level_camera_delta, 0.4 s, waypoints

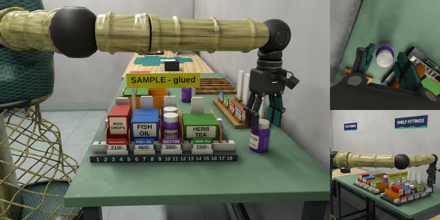R 275 291 727, 0 100 0, -95 0 -30, 60. Base. Camera 384, 0 33 94, 100 1 0

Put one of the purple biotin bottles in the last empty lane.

R500500500500500500477
